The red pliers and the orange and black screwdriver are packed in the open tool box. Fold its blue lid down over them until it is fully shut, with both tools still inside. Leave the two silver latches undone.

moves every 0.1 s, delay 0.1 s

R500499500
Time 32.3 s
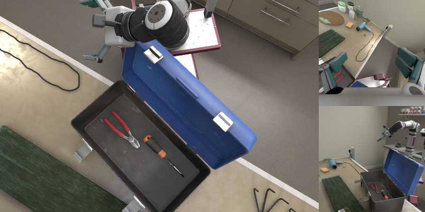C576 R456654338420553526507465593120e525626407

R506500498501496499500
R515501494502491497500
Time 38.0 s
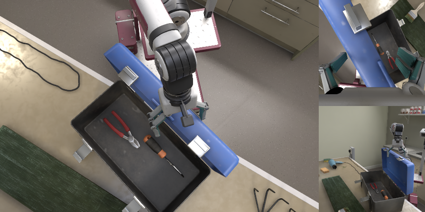C576 R514682281513594468403505475120e478636384

R467506467505507483500e450549456
R469509469505507483500e460549459
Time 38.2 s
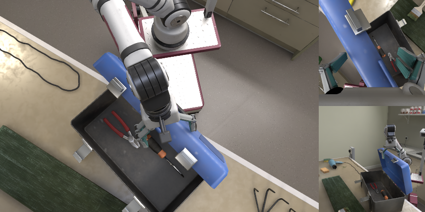C576 R505684272527592471404522481120e461651369

R471511472505506484500e474541467
R472515473506507484500
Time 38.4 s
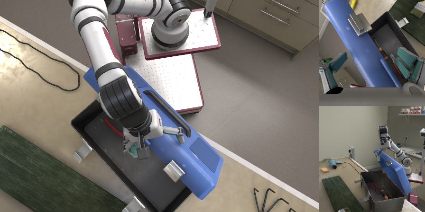C576 R500686267534590473406531485120e457656365

R473517474507507484500
R473520474507507485500
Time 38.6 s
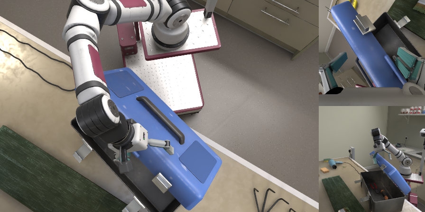C576 R494690261544587476410543492120e454664358

R474523475508507485500
R474529476509508485500
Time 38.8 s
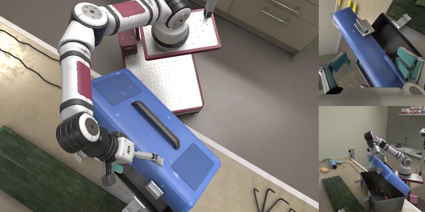C576 R489695255552582479416553499120e452671352

R475534477509508486500
R477538480509507488500
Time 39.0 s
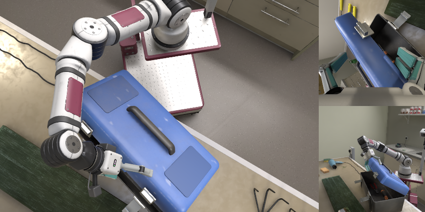C576 R483702249561577481422563508120e451679346

R480541482509506489500
R485542486508505491500e506530480
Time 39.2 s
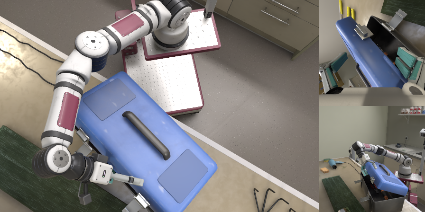C576 R477713244568572484431570518120e452691337

R489541490506504494500
R493530494503503497500
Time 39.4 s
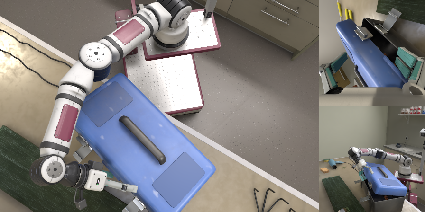C576 R475721242571569486435572522120e453694334

R496520496
R498509499
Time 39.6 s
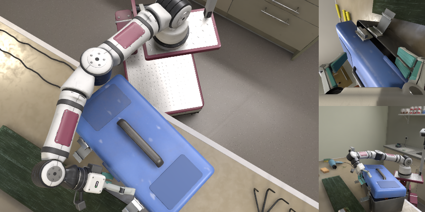C576 R473728240572567486437573525120e453699332

R499505499
R499502500
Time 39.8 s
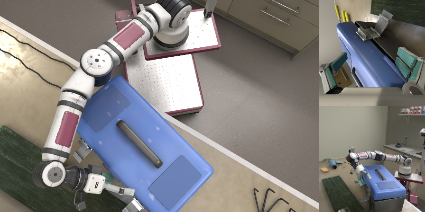C576 R473730240572568485436573524120e453701332

R500500500
R500499501
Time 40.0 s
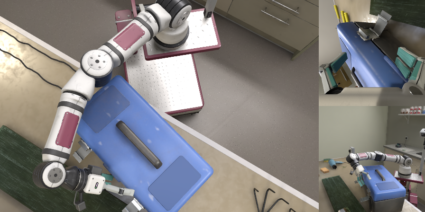C576 R473731239572568485436573524120e453702332

R500500501
R499500501
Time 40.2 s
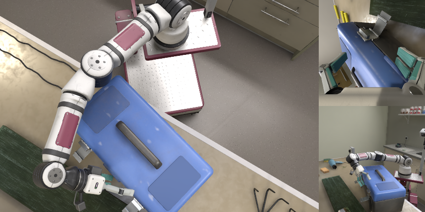C576 R472731239572568485436573524120e453702332

R499500500
R500500500
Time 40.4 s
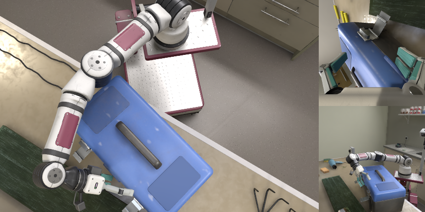C576 R472732239572568485436573524120e453702331

R500501500
R500501500
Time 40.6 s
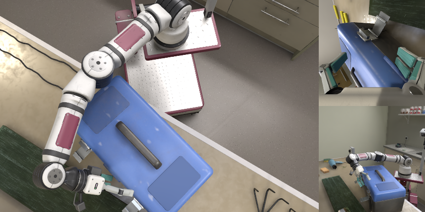C576 R472732239572568485436573525120e453703331

R500502500
hold
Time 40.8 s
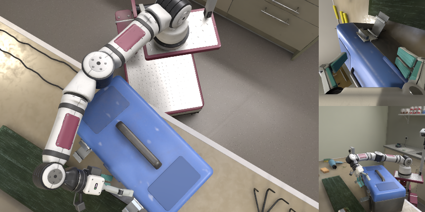C576 R472733239572568485436573525120e454703331

hold
hold
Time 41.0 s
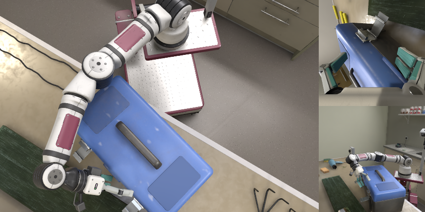C576 R472733239572568485436573525120e454703331

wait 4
R500494498498499504500
R498490496496499509500
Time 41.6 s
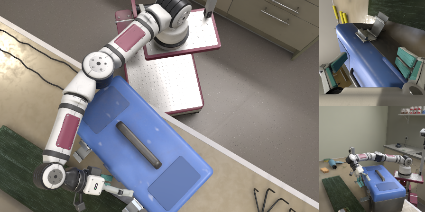C576 R471733238570569485435572524120e454702330

R499484497495499512500
R499479498494498514500
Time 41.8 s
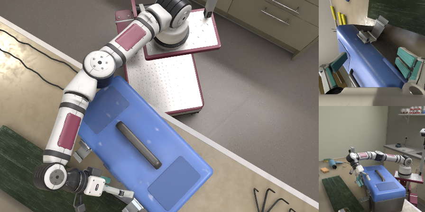C576 R471730237564575483428567521120e455699331

R502470499493498515500
R504463501493499515500
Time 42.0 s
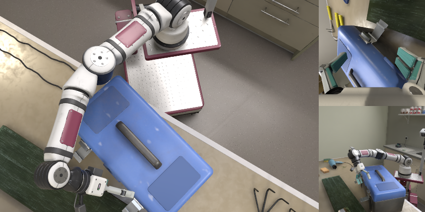C576 R471724237556580480421559516120e456693333

R505456504493499515500
R507454505494499514500
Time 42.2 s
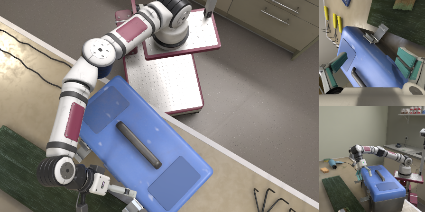C576 R472718237549584477416553513120e456689334

R508457506495499512500
R508464506496499509500
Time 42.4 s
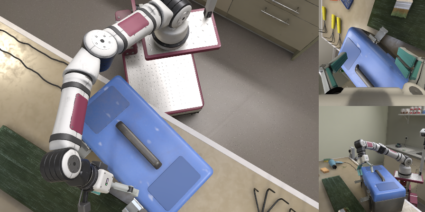C576 R473706238539588473410543510120e459678338

R505479504498499505500
hold
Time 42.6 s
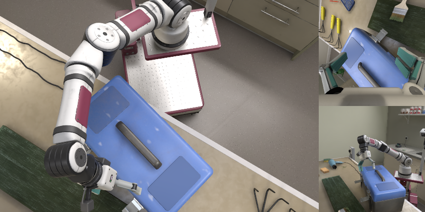C576 R474702239536589471409539509120e460676339

R500498500
R500498501
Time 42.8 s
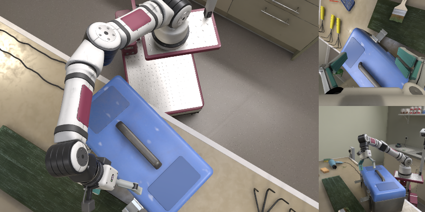C576 R474701239535589472408539508120e461675339

hold
hold
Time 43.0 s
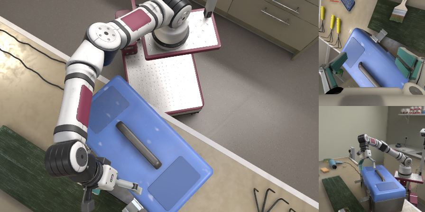C576 R474701239535589472408539508120e461675339

hold
hold
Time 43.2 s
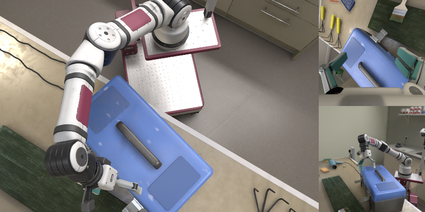C576 R474701239535589472408539508120e461675339

hold
hold
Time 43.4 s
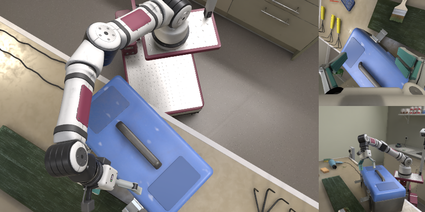C576 R474701239535589472408539508120e461675339

hold
hold
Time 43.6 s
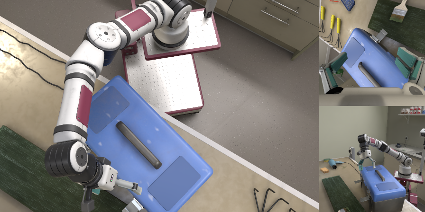C576 R474701239535589472408539508120e461675339

done
